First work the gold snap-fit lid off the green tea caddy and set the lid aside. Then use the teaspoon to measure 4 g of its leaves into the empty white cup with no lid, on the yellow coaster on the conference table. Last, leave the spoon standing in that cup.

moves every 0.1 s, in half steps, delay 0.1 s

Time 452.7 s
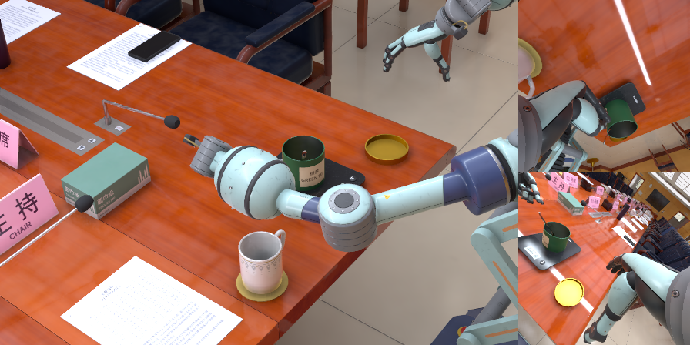C539 R577765668500600499408501540096t515479617i521615619m504616620r487615617e662719715 L492784613561515578501402519000t509456621i520454624m507456568r490459560e531746526

hold
Lt503503501i501496501
hold
L510482498t503504501i501494502m500501501r500500501
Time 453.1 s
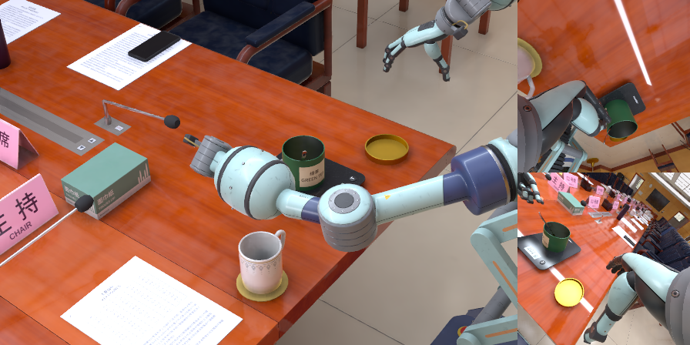C539 R577765668500600499408501540096t515479617i521615619m504616620r487615617e662719715 L492784613561515578501402519000t509457621i520455624m507456568r490459560e531746526

L520460497498500500500t503509502i500488504m500501504r500501503
L528452498493496505500t502515502i499480504m500500505r500501505
L532460499481492511500t501514502i498480503m500500505r500501505e497472496
L531474501474492516500t501508501i498487501e495466505
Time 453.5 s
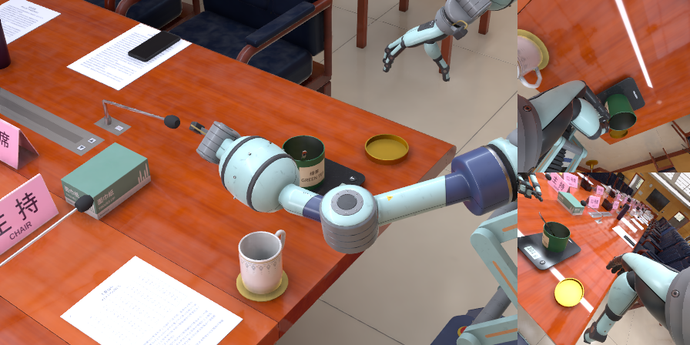C539 R577765668500600499408501540096t515479617i521615619m504616620r487615617e662719715 L496776613559521578503403524002t512467622i520443627m507456572r490460564e531744522

L527486502472490516500i498490500e492474515
L525494504470490517500i498493499
L525494504470490517500t501499501
L527496504470490517500t501499501i498498498
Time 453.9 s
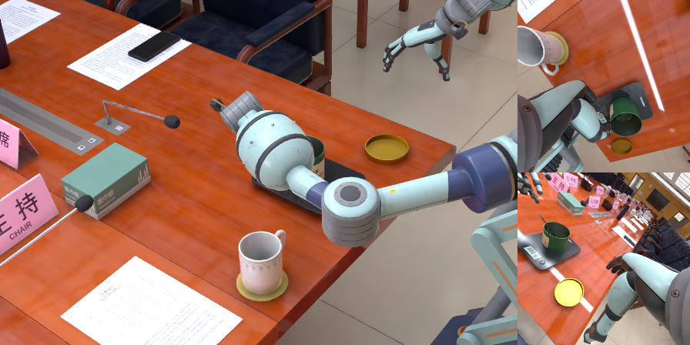C539 R577765668500600499408501540096t515479617i521615619m504616620r487615617e662719715 L501775614549545575513411545012t512473623i517434628m507457574r490460566e531737519

L527496504472490516500t502499501i499501498
L527496506472490516500i499502499
L525496506470490517500
L525496506470490517500t501499500i499501499
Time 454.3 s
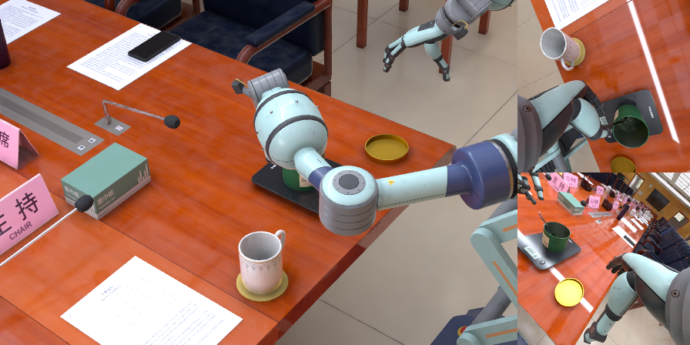C539 R577765668500600499408501540096t515479617i521615619m504616620r487615617e662719715 L506775614536566566519426564011t514472624i516435626m507457574r490460566e530733522

L525496506470490517500
L527496506470490517500
L527496506470490517500
L525498506472490516500e494480564
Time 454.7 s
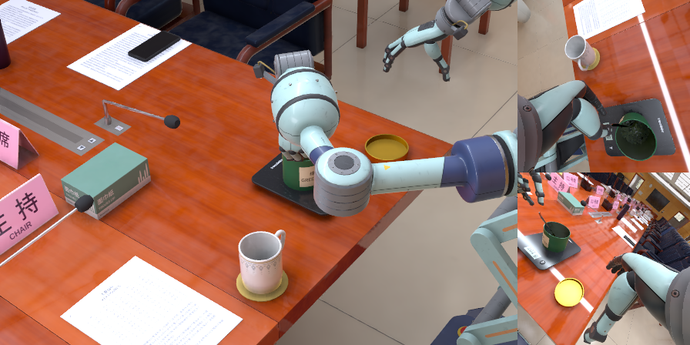C539 R577765668500600499408501540096t515479617i521615619m504616620r487615617e662719714 L511775615521583551522445581009t515471624i515436625m507456574r490460566e529729529

L523498506474490516500e496470565
L519496503482494513500e498476553
L510496500491498505500e499490535
L504500497
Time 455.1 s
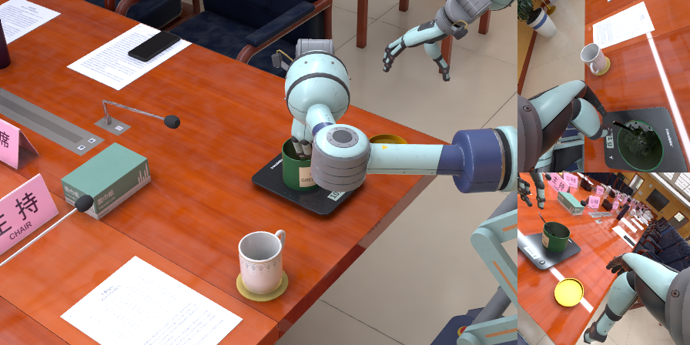C539 R577765668500600499408501540096t515479617i521615619m504616620r487615617e662719715 L514775616509592538522461589009t515471624i515436625m507456574r490460566e528723538

hold
hold
hold
L501508504
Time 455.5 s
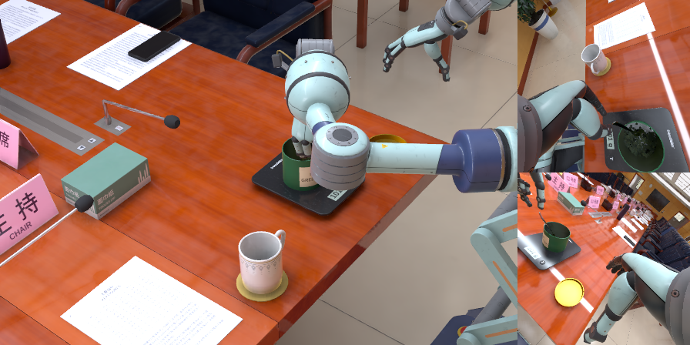C539 R577765668500600499408501540096t515479617i521615619m504616620r487615617e662719715 L514775616509592537522462590009t515471624i515436625m507456574r490460566e528723539

L499520508
L500524510
L500522510
L500522510
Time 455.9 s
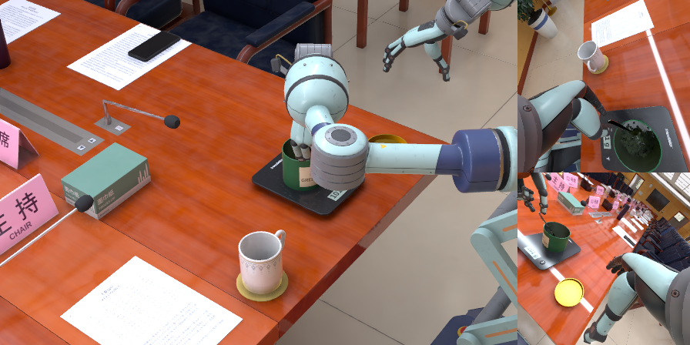C539 R577765668500600499408501540096t515479617i521615619m504616620r487615617e662719715 L513780618509592537522462590009t515471624i515436625m507456574r490460566e528725541

L499520508
L499512504
hold
hold
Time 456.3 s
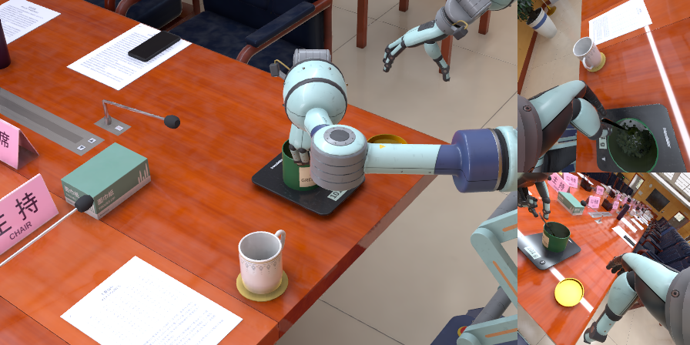C539 R577765668500600499408501540096t515479617i521615619m504616620r487615617e662719715 L513783620509592537522462590009t515471624i515436625m507456574r490460566e528727543

Lt500499500
Lt500496500i500503500
hold
Lt500496500i500503500
Lt500496500i500504500
Lt500496500
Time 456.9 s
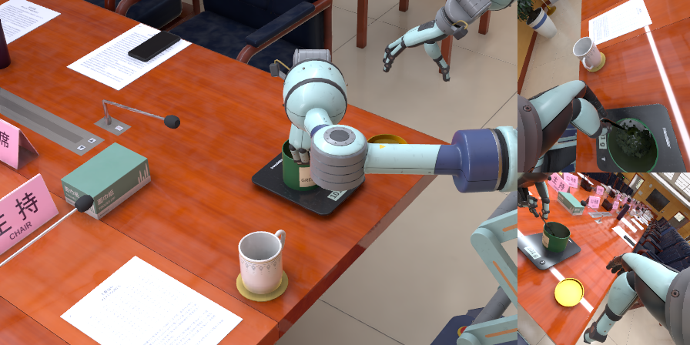C539 R577765668500600499408501540096t515479617i521615619m504616620r487615617e662719715 L513783620509592537522462590004t515467624i515438625m507456574r490460566e528727543

Lt500496500i500504500
Lt500496500i500504500
Lt500496500i500504500
Lt500496500i501504500
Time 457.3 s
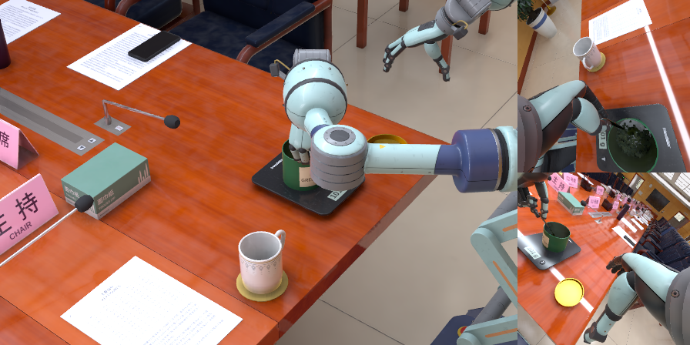C539 R577765668500600499408501540096t515479617i521615619m504616620r487615617e662719715 L513783620509592537522462590000t515463624i516443625m507456574r490460566e528727543

Lt500495500i501504500
Lt500499500i500502500
Lt500495498i500505498r500500499
Lt501490496i501510496m500500497r500500497
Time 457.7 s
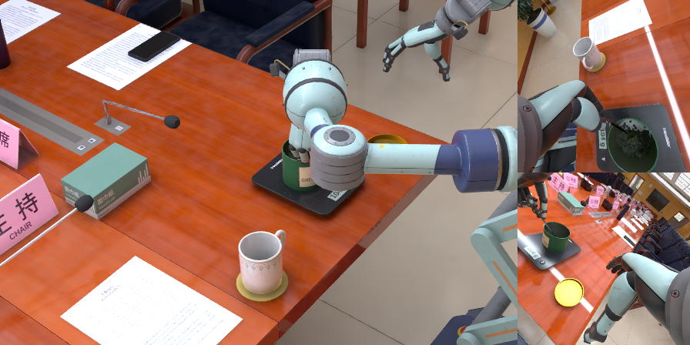C539 R577765668500600499408501540096t515479617i521615619m504616620r487615617e662719715 L513783620509592537522462590000t515460625i516445626m507456574r490460566e528727543

Lt501487495i502512495
Lm500500497r500500497
Lt501487495i502512495m500500497r500500497
Lm500500497
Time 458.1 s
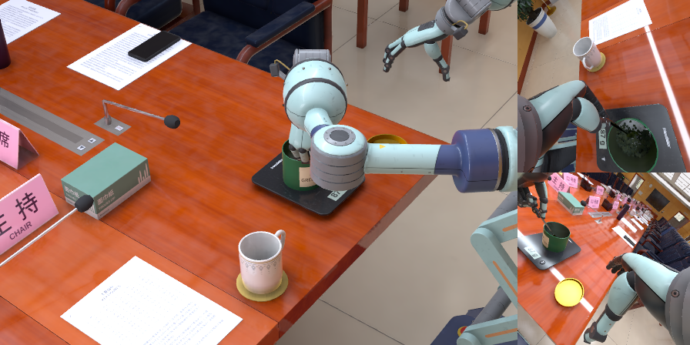C539 R577765668500600499408501540096t515479617i521615619m504616620r487615617e662719715 L513783620509592537522462590000t515459624i516446625m507456571r490460563e528727543

Lm500500497r500500497
hold
Lt502488496m500500497r500499497
hold
